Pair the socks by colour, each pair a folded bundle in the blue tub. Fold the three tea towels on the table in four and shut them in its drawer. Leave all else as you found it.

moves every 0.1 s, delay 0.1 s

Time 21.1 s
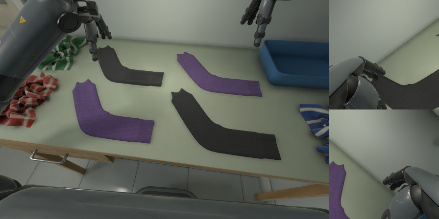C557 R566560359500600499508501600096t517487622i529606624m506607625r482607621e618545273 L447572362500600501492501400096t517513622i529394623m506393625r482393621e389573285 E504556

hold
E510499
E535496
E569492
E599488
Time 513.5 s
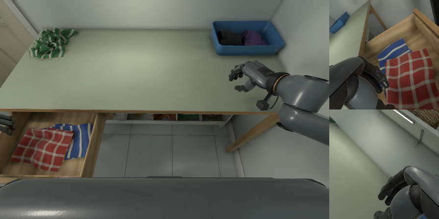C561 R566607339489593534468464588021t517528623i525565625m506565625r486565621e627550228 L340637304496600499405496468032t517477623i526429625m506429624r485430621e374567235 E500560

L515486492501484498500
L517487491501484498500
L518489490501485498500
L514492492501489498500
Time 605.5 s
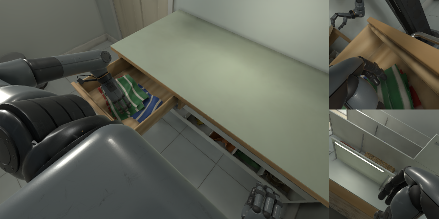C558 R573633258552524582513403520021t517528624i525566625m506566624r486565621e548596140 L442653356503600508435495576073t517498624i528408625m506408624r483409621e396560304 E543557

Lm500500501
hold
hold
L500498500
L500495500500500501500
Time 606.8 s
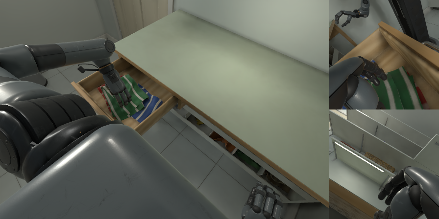C558 R573633258552524582513403520021t517528624i525566625m506566624r486565621e548595140 L444644361491600501433493574073t517498624i528408625m506408625r483409621e400556311 E543557

hold
hold
hold
hold
L501502499
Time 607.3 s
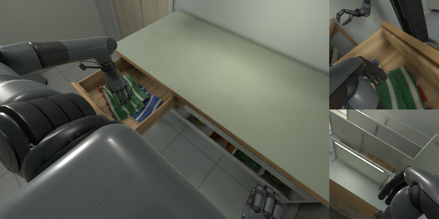C558 R573633258552524582513403520021t517528624i525566625m506566624r486565621e548595140 L444643362490600500433493574073t517498624i528408625m506408625r483409621e400556312 E543557

L502504497501500499500
L502508495502500498500
L502511494502500497500
L502513495502500498500e499503498
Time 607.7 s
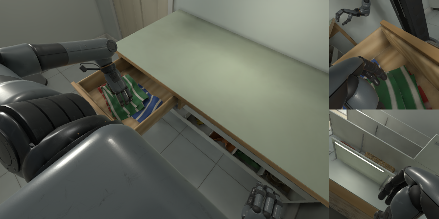C558 R573633258552524582513403520021t517528624i525566625m506566624r486565621e548595140 L445647360493600502432493573073t517498624i528408625m506408625r483409621e399557310 E543557

L502513497502501499500
L501510498501501499500
L500506499
L500504499
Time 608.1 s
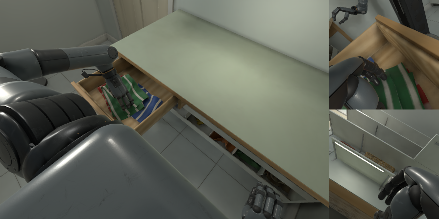C558 R573632258552524582513403520021t517528624i525566625m506566624r486565621e548595140 L445650359494600504433493574073t517498624i528408625m506408625r483409621e399558310 E543557

hold
L500500500m500500499
hold
hold
L495500494500502500500
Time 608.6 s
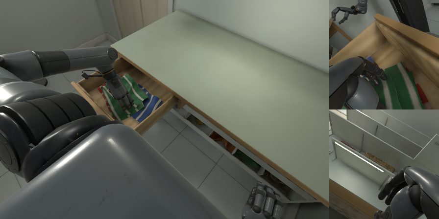C558 R573632258552524582513403520021t517528624i525566625m506566624r486565621e548595140 L445651359494600504433493574072t517498624i528408625m506409624r483409621e399559310 E543557

L489501488500505500500
L487502486500507500500
L488502487500507500500
L493501492
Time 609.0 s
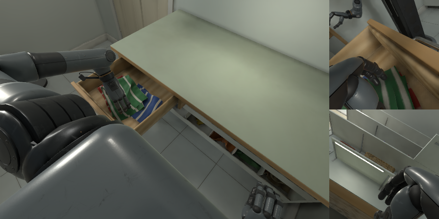C558 R573632258552524582513403520021t517528624i525566625m506566624r486565621e548595140 L440652354495600505440493580072t517498624i528408625m506409624r483409621e397557307 E543557

hold
hold
hold
L500495500t500495500i500505500m500506501r500505500
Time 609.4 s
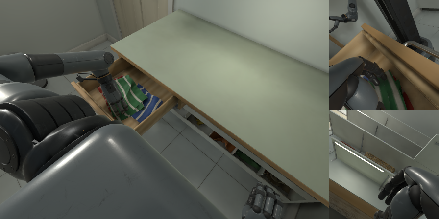C558 R573632258552524582513403520021t517528624i525566625m506566624r486565621e548595140 L440652353495600504440493580072t517498624i528408625m506409624r483409621e397557306 E543557

L499488500t500489500i499511500m500511501r501511500
L497478501499499499500t500489500i499511500m500512500r501512500
L494470502498497497500t500490500i499511500m500512500r501512500e496488494
L490466502496496496500t500490500i499512500m500512500r501512500e494493489
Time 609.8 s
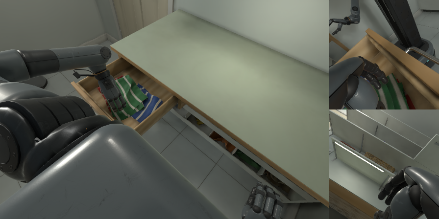C558 R573633258552524582513403520021t517528624i525566625m506566624r486565621e548595140 L439643353497600503439496579049t517486624i527420625m506421625r485421621e395553304 E543557

L486466502495495495500t500491500i499511500m500507500r500505500e493507483
L484469501495493495500t500491500i499506500m500506500r500506500e493515480
L483473500495492495500t500499499i500503499m500502499e495516482
L483477498495490495500t501490498i499508499m500506499e496513484
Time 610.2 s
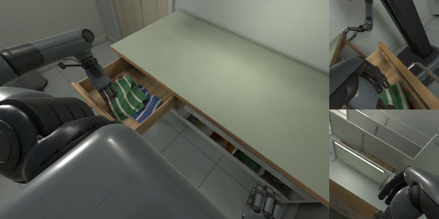C558 R573633258552524582513403520021t517528624i525566625m506566624r486565621e548595140 L431628354505600496430507571030t517477623i526431624m506431624r485430621e393558296 E543557

L483479497495487494500t500501500i500501500m500501500e496507485
L482482495495486494500t500492499i500504500m500502500e495501482
L482483493495486493500t499502501i500497501m500499501
L482485492495486493500i500498500m500499500
